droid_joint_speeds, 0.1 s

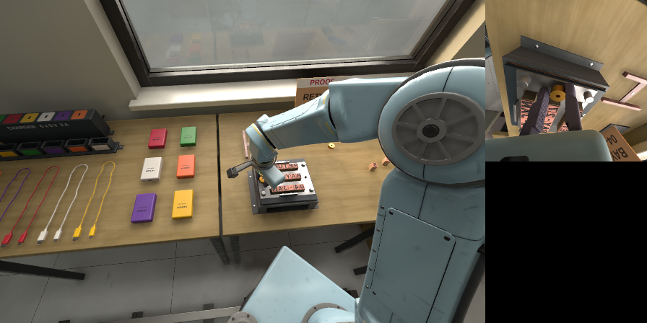R joints -41 28 24 116 -30 45 80, 280 385 84, 0 1 -100, 25 97 1, 26. Torso joints 501. Base. Camera -4 229 627, 45 35 -82, 62 -78 0

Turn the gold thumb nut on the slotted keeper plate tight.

[0.09, -0.01, 0.11, 0.04, -0.04, 0.00, -0.26, 0.75, -0.003, 0.000, 0.000, 0.00]
